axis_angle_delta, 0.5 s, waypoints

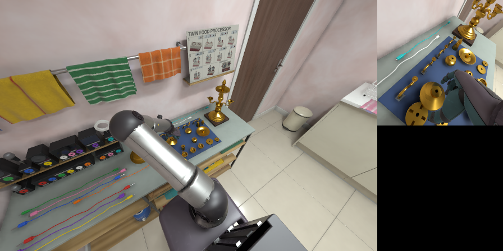R 569 -72 895, 16 30 -94, 16 -95 -27, 54, tips 15 0 124, 15 94 125, 6 44 74, -10 40 66, -21 39 60. Base. Camera 11 114 1654, 58 -35 -74, -52 -86 0

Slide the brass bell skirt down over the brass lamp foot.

position: -0.7 1.2 1.0; rotation: -0.44 -0.76 0.47 38.0; gripper: 5.4; thumb: 0.0 -0.1 0.0; index: 0.1 0.0 0.0; middle: 0.0 0.0 0.0; ring: 0.0 0.1 0.0; little: 0.1 0.0 -0.1
base: 0.0 0.0 0.0
